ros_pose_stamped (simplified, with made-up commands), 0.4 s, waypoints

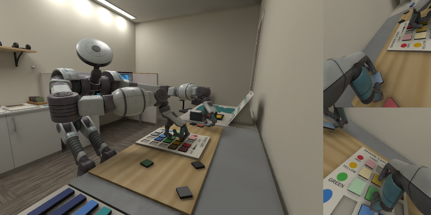R 841 21 25, -7 0 -100, 99 10 -7, 25, tips 24 26 134, 25 89 132, 9 54 93. L 927 347 44, 0 0 -100, -84 55 0, 19, tips 24 -31 133, 26 -85 135, 9 -55 82. Base. Camera 1230 -720 368, -54 82 -19, 83 55 3
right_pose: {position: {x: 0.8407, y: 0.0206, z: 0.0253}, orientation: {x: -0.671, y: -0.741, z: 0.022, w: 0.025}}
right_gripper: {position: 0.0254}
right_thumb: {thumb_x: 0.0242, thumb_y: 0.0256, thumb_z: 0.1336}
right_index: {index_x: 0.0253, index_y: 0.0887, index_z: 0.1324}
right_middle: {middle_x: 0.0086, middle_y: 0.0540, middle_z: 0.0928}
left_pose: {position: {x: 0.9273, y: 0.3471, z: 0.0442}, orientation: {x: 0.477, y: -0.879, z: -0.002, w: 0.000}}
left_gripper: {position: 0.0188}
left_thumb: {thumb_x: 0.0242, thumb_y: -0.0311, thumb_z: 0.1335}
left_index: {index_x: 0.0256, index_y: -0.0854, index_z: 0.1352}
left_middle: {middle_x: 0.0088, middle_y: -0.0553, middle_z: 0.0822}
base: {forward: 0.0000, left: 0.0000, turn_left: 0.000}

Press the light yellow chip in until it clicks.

right_pose: {position: {x: 0.8641, y: 0.0011, z: 0.0504}, orientation: {x: -0.712, y: -0.701, z: 0.030, w: 0.026}}
right_gripper: {position: 0.0268}
right_thumb: {thumb_x: 0.0243, thumb_y: 0.0258, thumb_z: 0.1337}
right_index: {index_x: 0.0244, index_y: 0.0912, index_z: 0.1356}
right_middle: {middle_x: 0.0086, middle_y: 0.0540, middle_z: 0.0930}
left_pose: {position: {x: 0.8786, y: 0.2696, z: 0.0502}, orientation: {x: 0.560, y: -0.828, z: -0.001, w: 0.001}}
left_gripper: {position: 0.0036}
left_thumb: {thumb_x: 0.0249, thumb_y: -0.0368, thumb_z: 0.1314}
left_index: {index_x: 0.0259, index_y: -0.0793, index_z: 0.1332}
left_middle: {middle_x: 0.0088, middle_y: -0.0551, middle_z: 0.0799}
base: {forward: 0.0000, left: 0.0001, turn_left: 0.000}
